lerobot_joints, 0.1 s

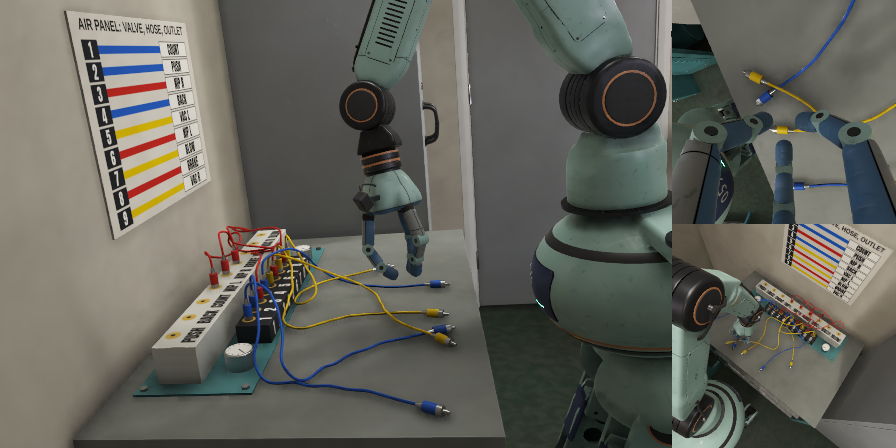R joints -12 21 130 22 34 41, 318 121 952, -16 19 -97, 65 -72 -25, 26, tips 0 -21 147, 18 11 146, -18 10 147. Torso joints 322. Base. Camera 253 1000 1271, 18 -95 -26, -98 -16 -11
{"j1.pos": -11.5, "j2.pos": 21.2, "j3.pos": 130.3, "j4.pos": 21.7, "j5.pos": 33.8, "j6.pos": 40.6, "grip.pos": 18, "thumb_x.pos": 0.0, "thumb_y.pos": -20.9, "thumb_z.pos": 146.6, "index_x.pos": 17.9, "index_y.pos": 10.6, "index_z.pos": 146.5, "middle_x.pos": -17.9, "middle_y.pos": 10.4, "middle_z.pos": 146.6, "t1.pos": 322.0, "forward.pos": 0.0, "left.pos": 0.0, "turn_left.pos": 0.0}

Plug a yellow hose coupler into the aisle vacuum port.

{"j1.pos": -13.8, "j2.pos": 24.7, "j3.pos": 133.4, "j4.pos": 27.2, "j5.pos": 28.6, "j6.pos": 35.4, "grip.pos": 18, "thumb_x.pos": 0.0, "thumb_y.pos": -20.7, "thumb_z.pos": 146.6, "index_x.pos": 17.7, "index_y.pos": 10.4, "index_z.pos": 146.4, "middle_x.pos": -17.3, "middle_y.pos": 9.9, "middle_z.pos": 146.7, "t1.pos": 322.1, "forward.pos": 0.0, "left.pos": 0.0, "turn_left.pos": 0.0}
